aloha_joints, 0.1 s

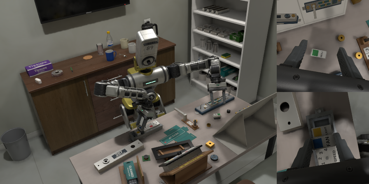R joints 125 35 -116 117 103 -98 -25, 378 -207 75, 6 -44 -90, -99 -14 0, 44. L joints 106 77 -87 115 -89 71 17, 471 298 130, 54 -23 -81, -39 -92 0, 62. Torso joints 238. Base. Camera 1563 -636 1084, -80 30 -52, 39 91 -9
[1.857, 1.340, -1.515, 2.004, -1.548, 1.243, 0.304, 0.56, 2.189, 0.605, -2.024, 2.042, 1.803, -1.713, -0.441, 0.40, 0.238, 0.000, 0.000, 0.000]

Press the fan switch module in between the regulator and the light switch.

[1.857, 1.339, -1.515, 2.004, -1.549, 1.243, 0.305, 0.56, 2.168, 0.604, -2.034, 2.051, 1.780, -1.696, -0.427, 0.31, 0.238, 0.000, 0.000, 0.000]
